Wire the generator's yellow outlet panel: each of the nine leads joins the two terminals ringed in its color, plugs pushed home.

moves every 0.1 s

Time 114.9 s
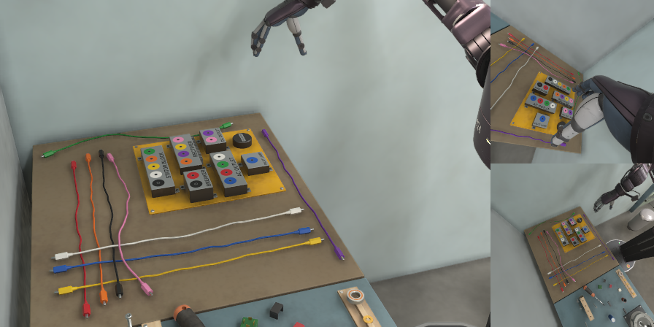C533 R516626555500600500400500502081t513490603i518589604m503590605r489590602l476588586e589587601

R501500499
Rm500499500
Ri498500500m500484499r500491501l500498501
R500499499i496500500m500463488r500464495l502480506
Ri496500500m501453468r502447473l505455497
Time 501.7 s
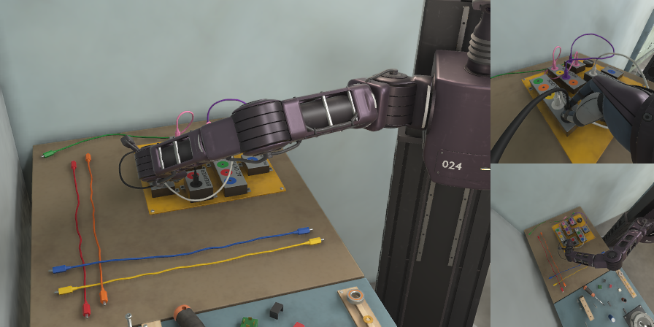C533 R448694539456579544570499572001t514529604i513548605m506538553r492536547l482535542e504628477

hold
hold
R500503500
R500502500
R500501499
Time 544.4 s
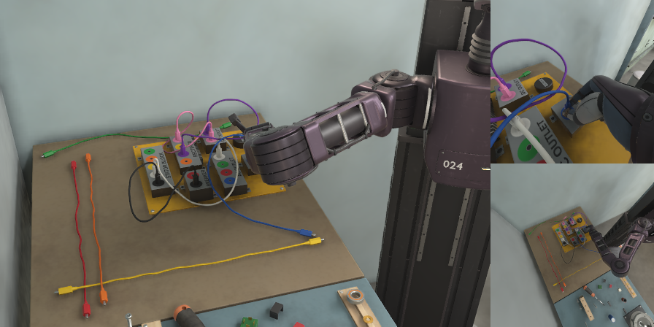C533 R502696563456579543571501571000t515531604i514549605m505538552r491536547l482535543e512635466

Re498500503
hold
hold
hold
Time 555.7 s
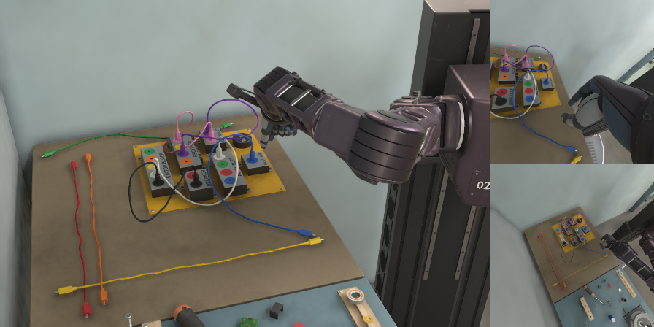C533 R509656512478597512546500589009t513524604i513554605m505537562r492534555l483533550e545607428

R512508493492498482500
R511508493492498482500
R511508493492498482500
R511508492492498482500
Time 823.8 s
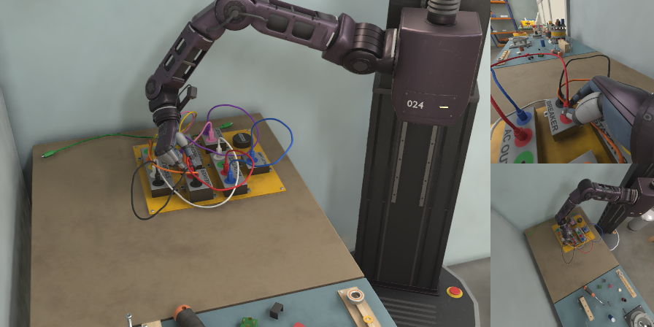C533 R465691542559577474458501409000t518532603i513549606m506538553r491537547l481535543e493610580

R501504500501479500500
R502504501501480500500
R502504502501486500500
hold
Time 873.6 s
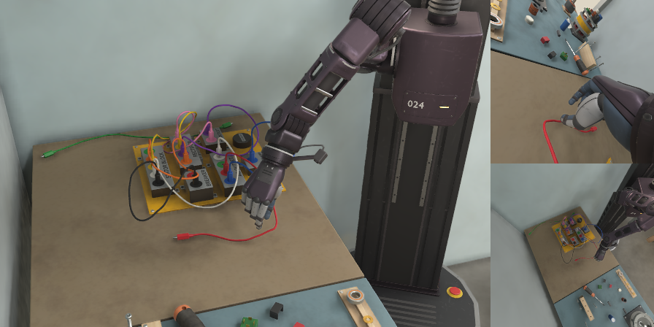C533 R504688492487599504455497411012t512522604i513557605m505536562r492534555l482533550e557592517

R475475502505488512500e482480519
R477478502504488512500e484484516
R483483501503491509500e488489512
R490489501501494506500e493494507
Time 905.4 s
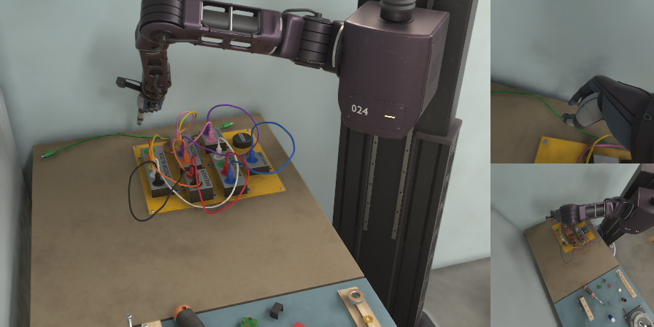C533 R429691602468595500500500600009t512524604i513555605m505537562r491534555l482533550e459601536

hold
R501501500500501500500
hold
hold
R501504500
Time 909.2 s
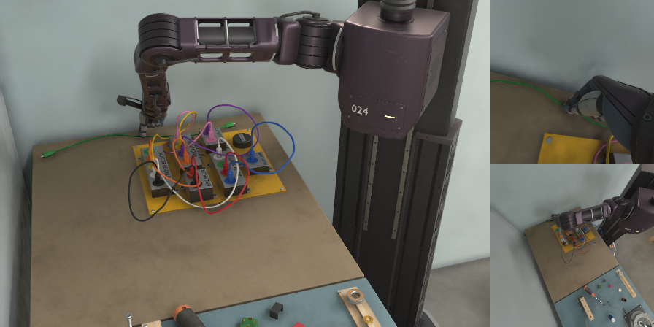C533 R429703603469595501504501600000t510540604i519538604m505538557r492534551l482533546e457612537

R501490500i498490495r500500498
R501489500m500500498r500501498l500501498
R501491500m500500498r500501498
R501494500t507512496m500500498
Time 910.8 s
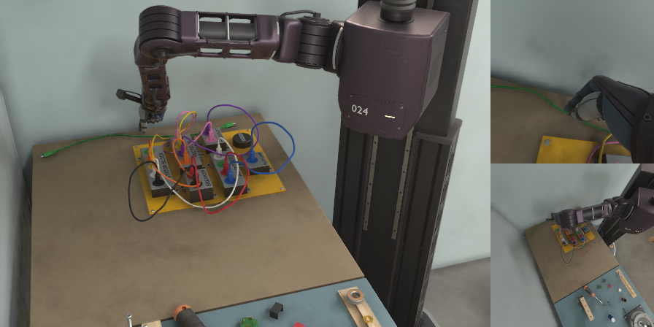C533 R429699603469595501504501600000t507538603i516539604m505536562r492534555l482533550e457608537

R501500499500501500500t503494501i501508503
R501501499500502500500t503490501i500512502
R500502499500503500500t502489501i499512502
R501502500500504500500t501493500i499508500
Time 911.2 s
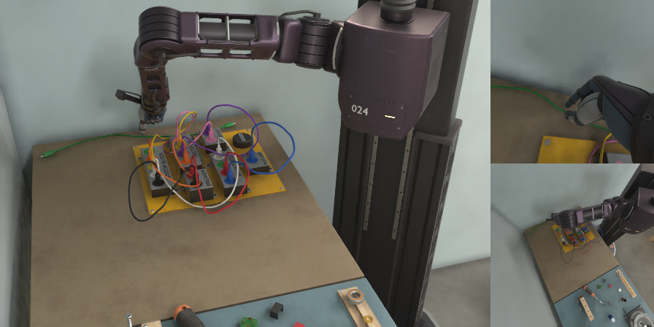C533 R429700603469595501506501600001t510529604i516549607m505536562r492534555l482533550e457609536

R501502500500505500500t501497500
R501502500500504500500i499501499
R501504500500503500500t501500500
R501506500i498500500
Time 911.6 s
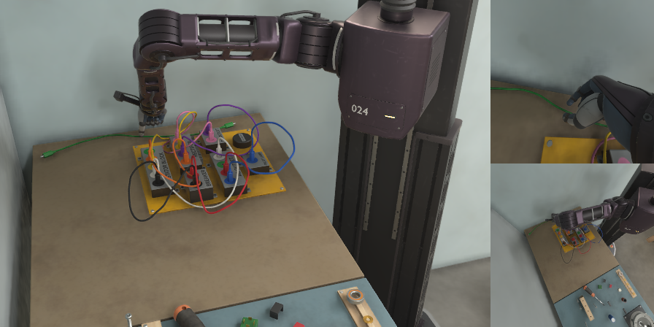C533 R429701603469595503511501599006t511526604i515553606m505536562r492534555l482533550e457610536

R501508500
R501508499t501501501i498499500
R501506499i499499499
R501504499
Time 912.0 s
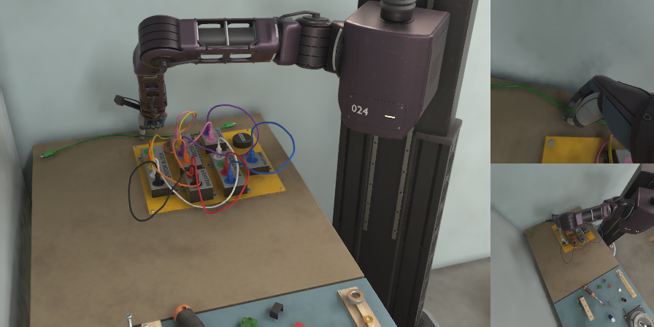C533 R429704603469595503512501599005t512526604i513552606m505536562r492534555l482533550e457613536

Rt501500500
R500503500
hold
hold
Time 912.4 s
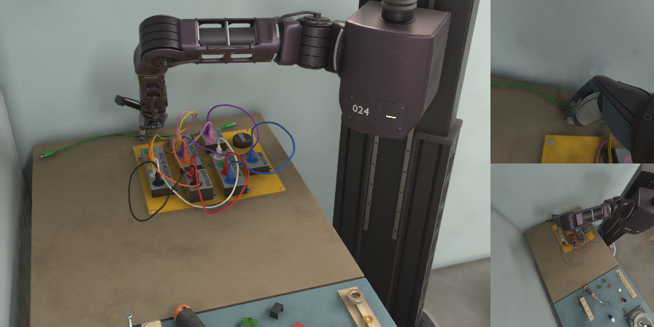C533 R429704603469595503512501599004t513527604i513552605m505536562r492534555l482533550e457613536

Rt500502500i500498500
Rt500504500i500497500
Ri500496500
R500503500501501500500t500505500i500496500
Rt500505500i500496500
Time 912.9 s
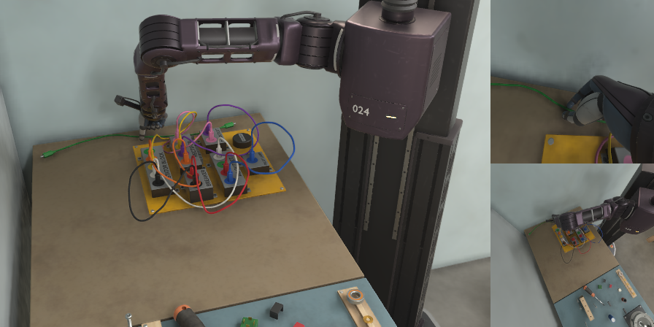C533 R429704602469595503513501599001t513528605i513548605m505536562r492534555l482533550e457613536

Rt500506500i500496500
Rt500507499i501496500
Rt500508499i501495499
Rt500509499i501495499
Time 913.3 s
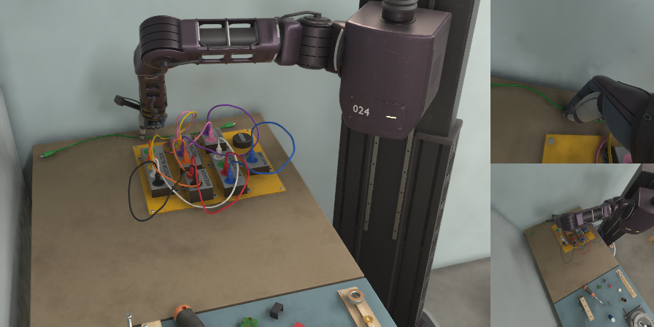C533 R429703602469595503513501599000t512530606i514543605m505536562r492534555l482533550e457613536

Rt500509499
Rt500511498
hold
Rt501516495i501491497
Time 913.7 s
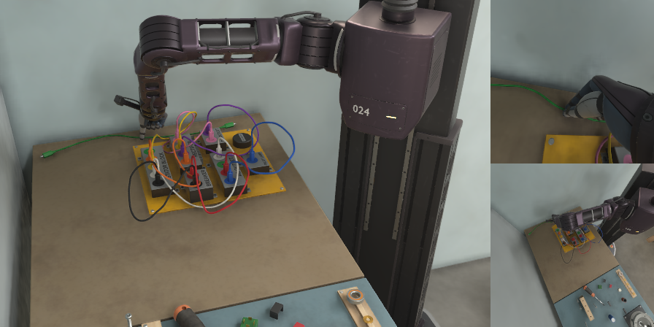C533 R429703602469595503513501599000t513534606i514542605m505536562r492534555l482533550e457613536

Rt503525489i504481490m500500498r500500498l500500498
R500503501t504532485i506473485m500500497l501500498
R500500501t503529487i505476487r500500498
R500497501t503528488i504478488m500500497r500500498l501500498
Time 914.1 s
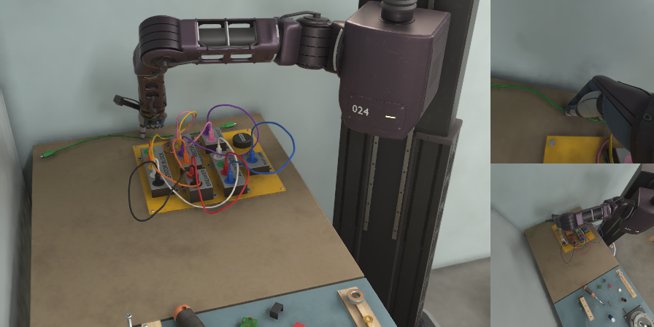C533 R429703603469595504513501599000t510535605i514540605m505536559r492534553l483533548e457613536

R502492501t504527489i504480489r500500498
R502488500t506524490i504481490m500500497r500500498l500500498
R502488499t508520492i503484492m500500498r500500498l500500498
R501492499t508521492m500500498r500500498
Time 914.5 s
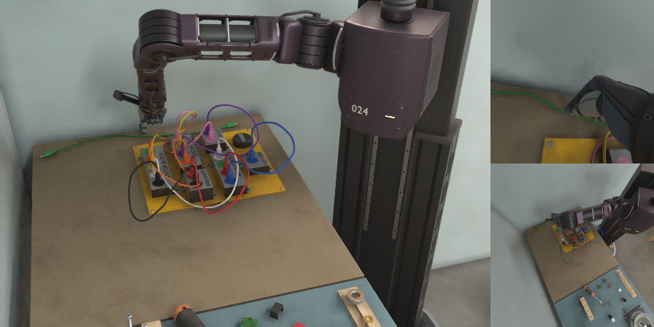C533 R429700603469595504513500599000t507540604i515538604m505538557r492534550l482533545e457610536

R501496500i503484491m500500498r500500498l500500498
Rt506500501i499505502r499501498l500501499
Rt506498501i499505502m500498500r499501501l500501501
Rt506498500m500497502r500500504l500500503
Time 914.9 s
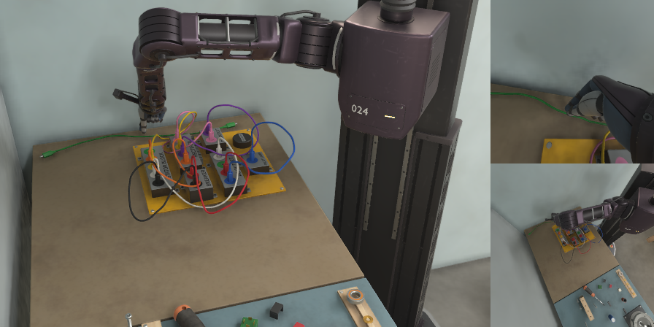C533 R429699603469595504513500599000t507537605i515540605m505538557r491535550l482534545e457609536

Rm500498504r500499505l500499504
Rt505500500i500502501l500499504
Rt505500500m500500503r500500502
Rr500500502
Rt505504499i501499500r500500501
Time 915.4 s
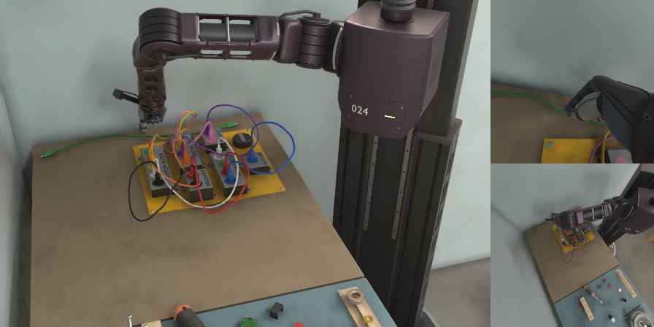C533 R429699603469595504513500599000t507536604i515540605m505536562r492534555l482533550e457609536

Rm500500499r500500499l500501499
Rm500500498r500500498l501501498
Rt504499500i500503501
Ri500504501m501500500r500501500l501500500
Ri500503501m500500501r500500501l500499501
Rt504501500
Rt504501500m500500501r500500501l500500501
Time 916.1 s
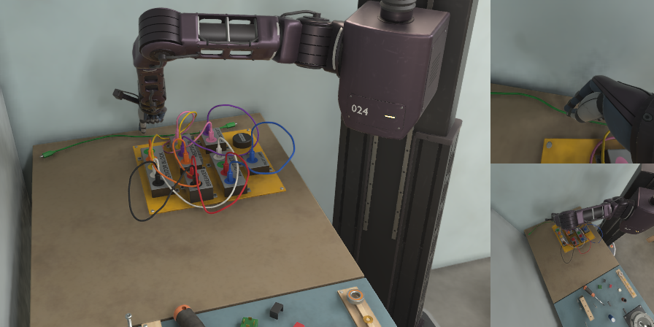C533 R429699603469595504513500599000t508536603i516540605m505536561r492534554l482533549e457609536

Rt503502500i500501500
Rt503503499i500499499m500500499r500500499l500500499
Rt503501500i500501500l500500499
Rt503499500i500504501m500500499
Rt503500500m500500501r500500501l500500501
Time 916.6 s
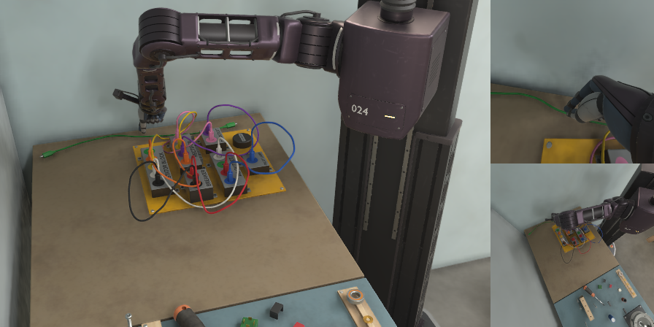C533 R429699603469595504513500599000t507535603i516538604m505536560r492534554l482533549e457609536

hold
Rt503502500
Ri500503501
Rt503501500i500504501
hold
Rt503500500
hold
Rt503501500
Ri501504501
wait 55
Rt502500500
hold
hold
Rt502501500
hold
Rr500500499
hold
hold
hold
hold
hold
hold
hold
hold
hold
hold
hold
hold
hold
hold
hold
hold
hold
R499497498500499500500
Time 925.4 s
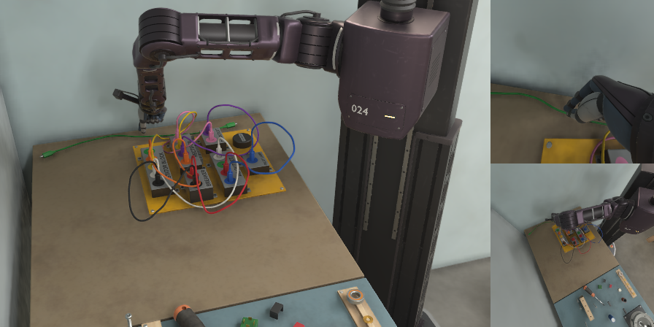C533 R429699603469595504513500599000t508536603i517539604m505536561r492534554l482533549e457609536

R497493497500498501500t502496500i500507502r500500501
R494487495500497503500t502490501i500513503m500500501
R490482493500496504500t502487500i499517502r500500501
R486478491501494505500t502490500i499516501r500500501l500500501
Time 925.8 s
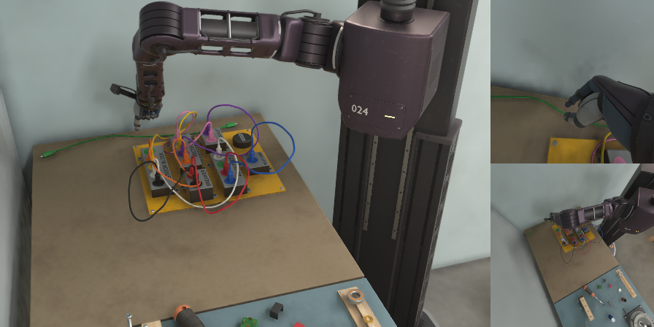C533 R426694601466594502509501600005t510526604i516551607m505536562r492534555l482533549e458605535

R482477490501492506500i499508499
R477480489500489507500t501498500i499503499
R472484488500487507500t501500501
R466490487500485507500i498499500e499495509
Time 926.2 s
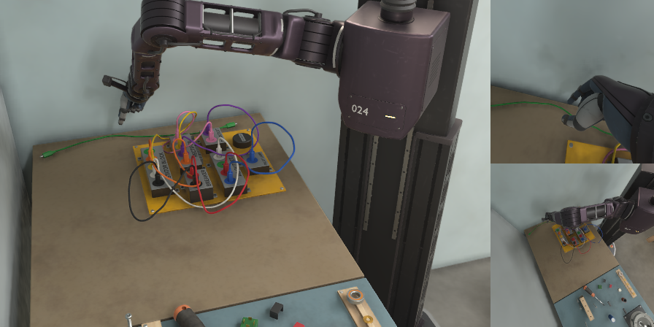C533 R418688597459591498496500600011t511522604i515556606m505536562r492534555l482533550e460601533

R462494486499483508500i498499500e498498512
R460496486498482509500t501501500e496502518
R459497486498481509500t501501500i499499499
R460497486498481508500t501501500
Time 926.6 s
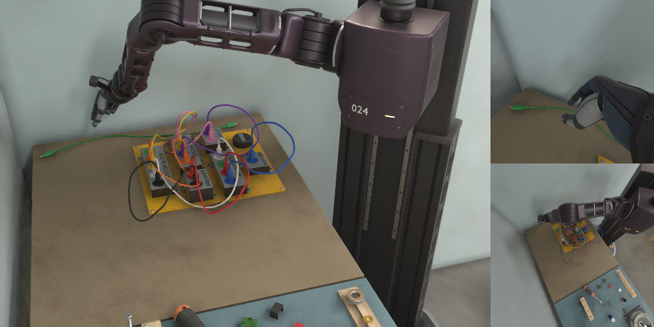C533 R400686591451586484470500595010t512523604i513555605m505536562r492534555l482533550e459601538

R459498486498481507500
R457504486497482505500
R456509486498482504500
R458514487499484502500
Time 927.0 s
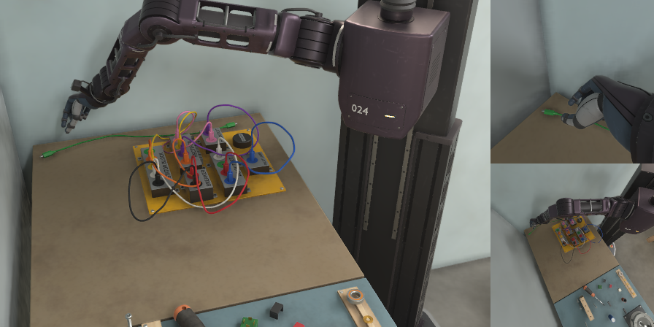C533 R385687585451582471451501587009t512524604i513554605m505536562r492534555l482533550e457605550

R462516488500486501500
R472512492500491500500e498531527
R482507496500495500500e500524513
R493503498500498500500e500514504
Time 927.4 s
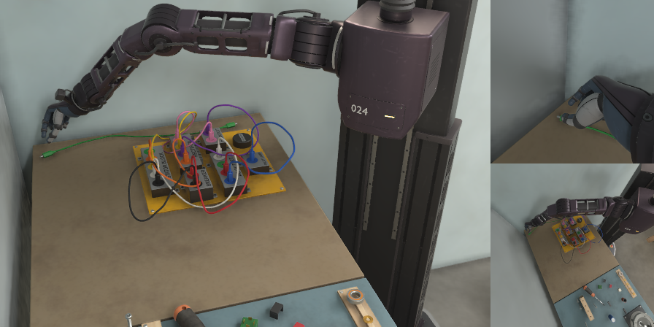C533 R372692582455582465439500579009t512524604i513554605m505536562r492534555l482533550e456615559

Re500507500
hold
hold
hold
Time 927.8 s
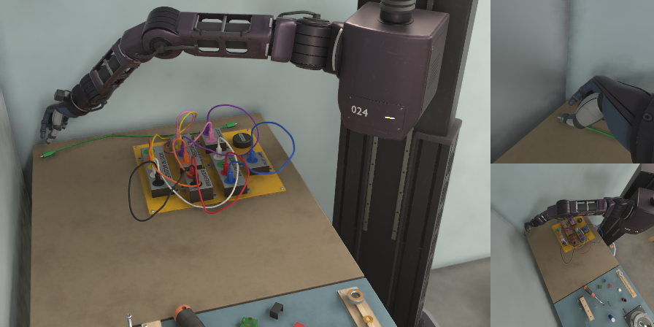C533 R372693582455582464438500579009t512524604i513554605m505536562r492534555l482533550e456617559

R501503500e499508496
R501509500e499519489
R502518500e499530485
R503524500e501537486
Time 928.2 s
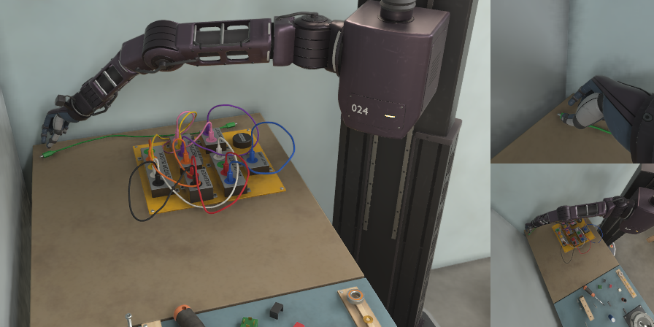C533 R372697582455582464438500579009t512524604i513554605m505536562r492534555l482533550e456622555

R503522500e503534490
R502516499e503527495
R502509499e502518498
R502505499
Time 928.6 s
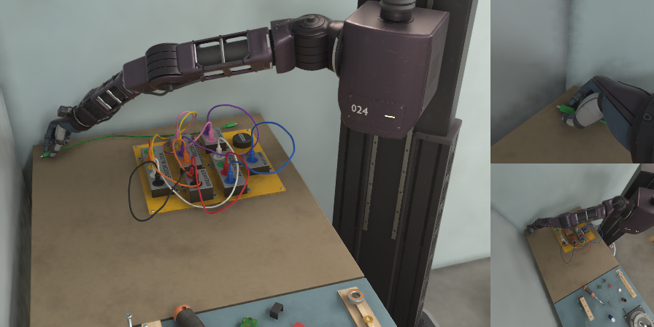C533 R372704582455582464438501579009t512524604i513554605m505536562r492534555l482533550e457633552

hold
hold
hold
Rt499504500i500497500
hold
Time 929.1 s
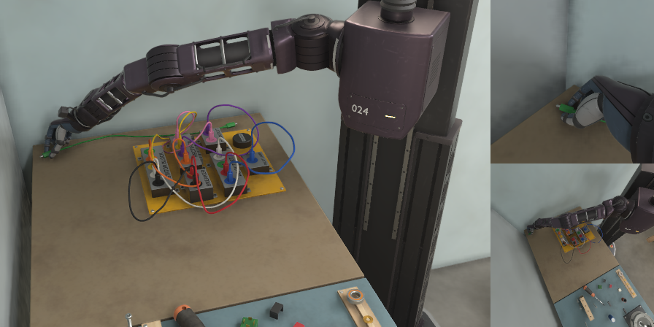C533 R372704582455582464438501579008t513524604i513554605m505536562r492534555l482533550e457634552

R501501500t499505500i500496500
Rt499505500i500496500
Rt499505500i500496500
Rt499506499i500499500
R501501499t499508497i501495498
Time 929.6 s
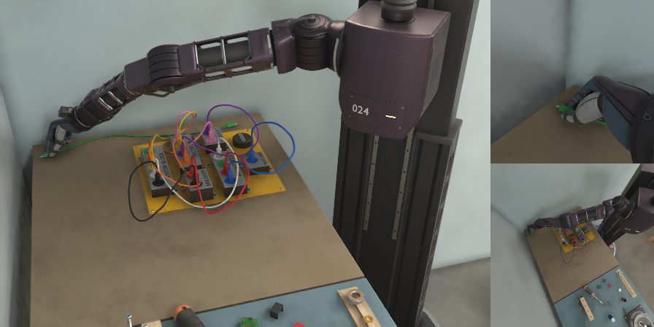C533 R372704582455582464438501579003t514528605i513550605m505536562r492534555l482533550e457634552

Rt500518493i503484494m500500498r500500498l501500498
Rt502527487i505475487m500500497
Rt501526488i504476488r500500497
R501500500501499500500t501523490i504479490m500500497l500500498
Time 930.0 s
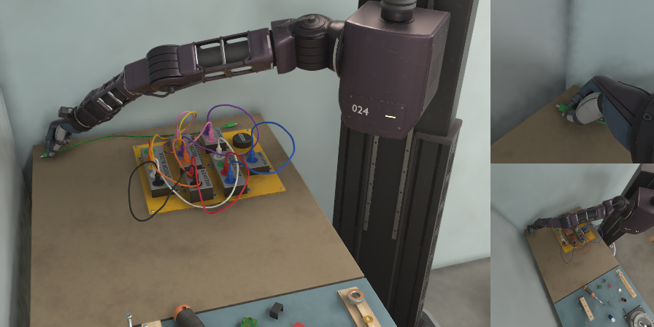C533 R372704582455582464438501579000t515530604i514548605m505537560r492534553l482533549e457634552

Rr500500498
R502501500i504480490m500500497r500500498l500500498
hold
Rm500500497r500500498l501501498
hold
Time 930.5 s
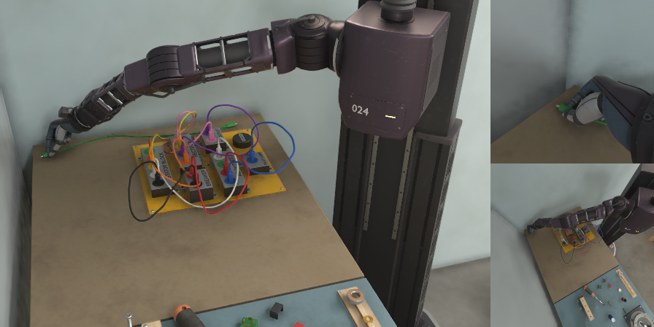C533 R372704582455582464438500578000t515530604i514548605m505537555r492534550l483534545e457634552

hold
Rm500501499r500501499l500501499
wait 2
R502498499e500503496
R502496498r499501499l500500499e500504492
R503492494e500499486
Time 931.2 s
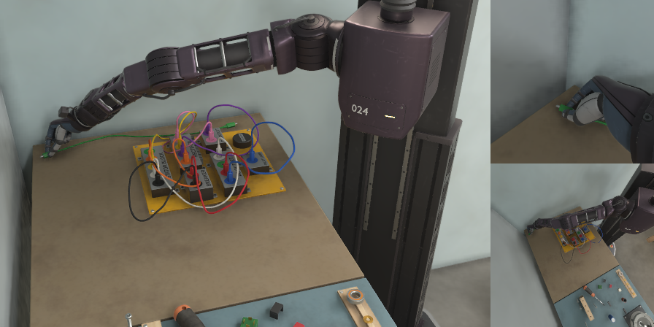C533 R372704582455582464438500578000t514530604i514548605m505538554r492535549l482535544e457635550

R504488489t501518493i503484493m500500499e500495481
R506487479500499501500t500511497i501491497r500501499e501495472
R508489471e502494467
R509492465500498500500m500500499r500501499e504495465
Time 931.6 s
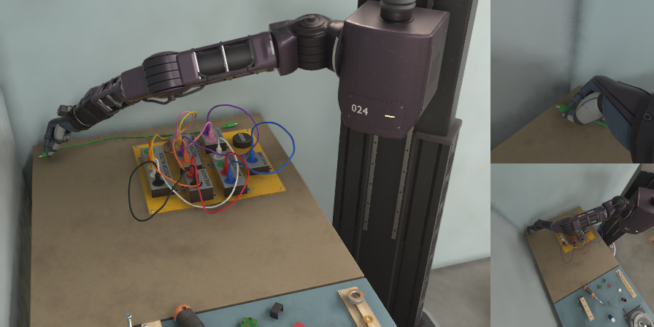C533 R374700575455582464437500578001t513530605i513549605m505538553r491536548l482535543e457632539

R510495463500498500500t501511496i502490496e506494466
R512498460500497500500
R513499459
R513499457500498500500
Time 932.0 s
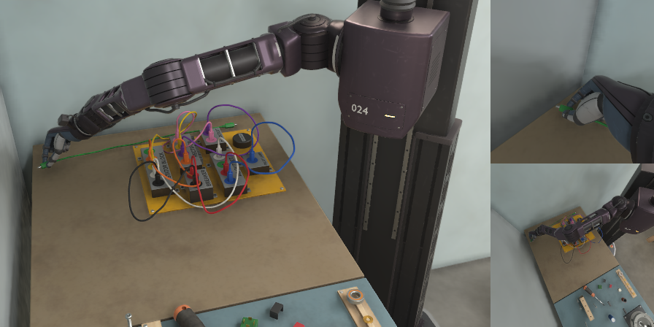C533 R378698560456582463435500576001t513530604i514549605m505538553r491536547l482535543e460630525

R513499457500497500500
R513500457500497500500
R513500458500498500500
R513500458500498500500
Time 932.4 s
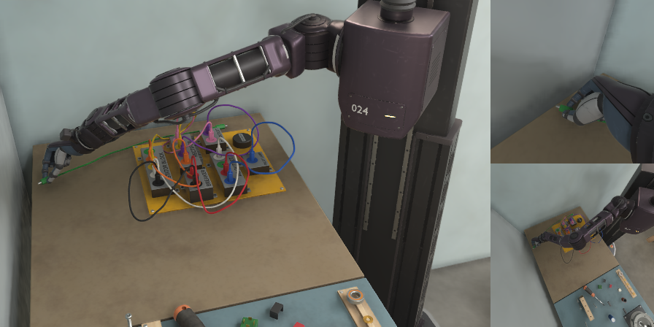C533 R382699544458582462432500574001t513530604i514549605m505538553r491536547l482535543e466630512

R513499459
R513499461
R513499463
R513500464
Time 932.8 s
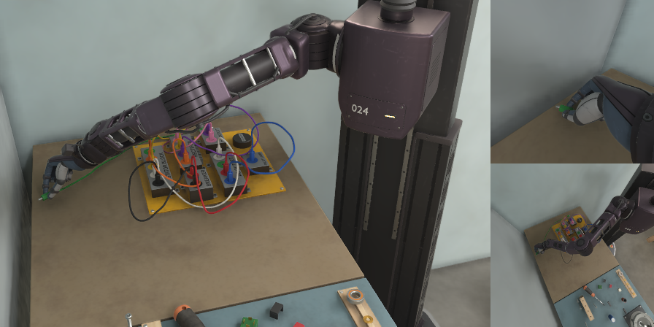C533 R387698528458582461432500573001t513530604i514549605m505538553r491536547l482535543e472628502

R513500464
R513499465
R513499465t502511496
R513499466500501500500
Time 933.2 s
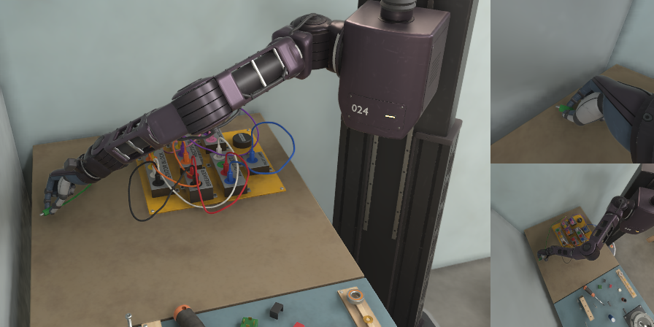C533 R392699515458582461432500573001t513530604i514549605m505538553r491536547l482535543e479627495

R513499465
R513499464
R513499465
R514499465500501500500
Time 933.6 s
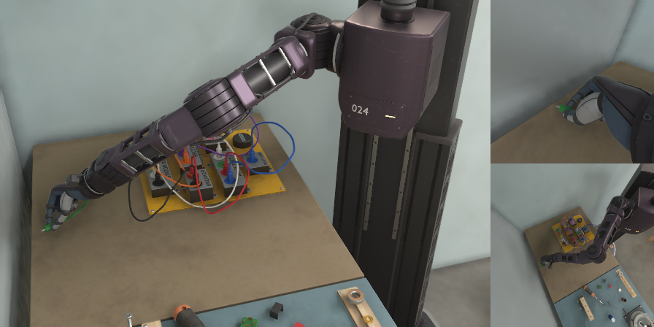C533 R396699501458582461432500574001t514530604i514549605m505538553r491536547l482535543e485625489

R514499466
R513499466
R512500468500501500500
R512499471500502500500
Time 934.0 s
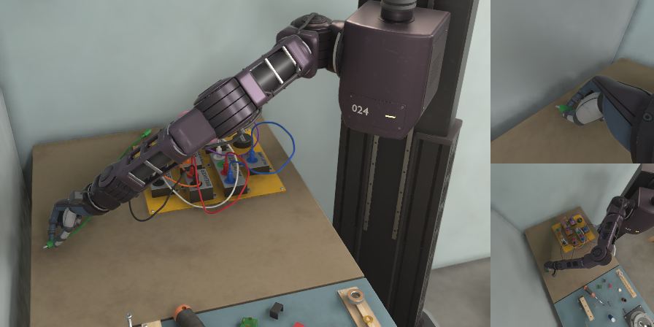C533 R400699489457582462433500574001t514530604i514549605m505538553r491536547l482535543e489623486

R512499474
R511499476500502500500
R511499477500502500500t502511497
R511499477499503500500
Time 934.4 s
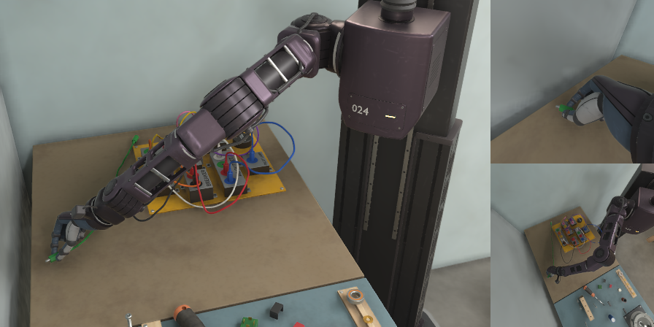C533 R405699478456582464436500576001t514530604i514549605m505538553r491536547l482535543e492622484

R511499478499503500500
R511499478
R511499477500502500500
R511499478500503500500e499500500
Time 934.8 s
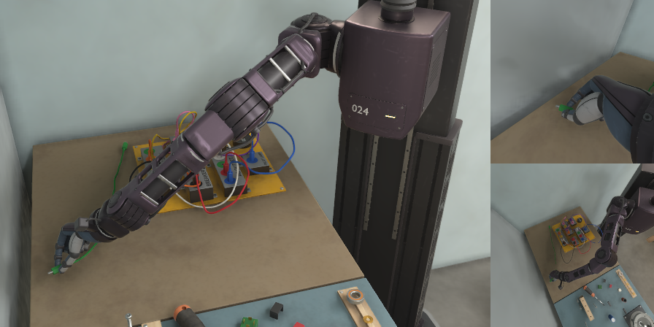C533 R408699469455582464438500579001t514530605i514549605m505538553r491536547l482535543e494622482

R511499478500503500500
R510499480500502500500
R509499482500502500500
R507500487
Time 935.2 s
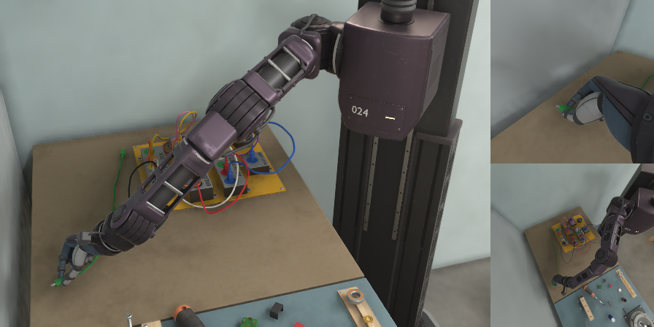C533 R412699461454582466441500581001t514530605i514549605m505538553r491536547l482535543e494623482

R505499492
R503499496
hold
hold
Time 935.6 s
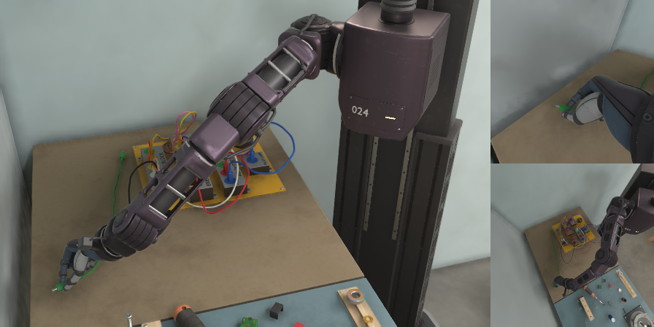C533 R413699459454582466441500581001t514530605i514549605m505538553r491536547l482535543e495624482

hold
hold
hold
R501498502
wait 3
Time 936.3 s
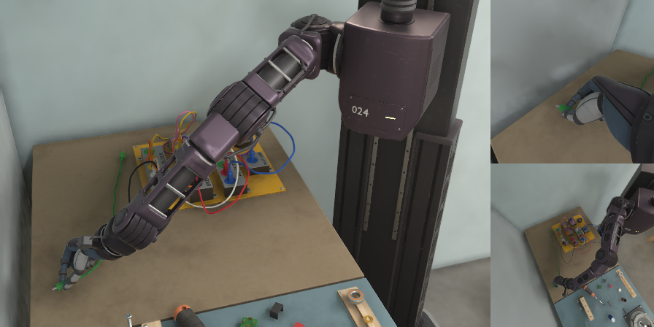C533 R413699459454582466441500581001t514530605i514549605m505538553r491536547l482535543e495624482

R503499498500501501500t503511496
R504499495500502501500
R508499489499503501500
R511499484499504502500
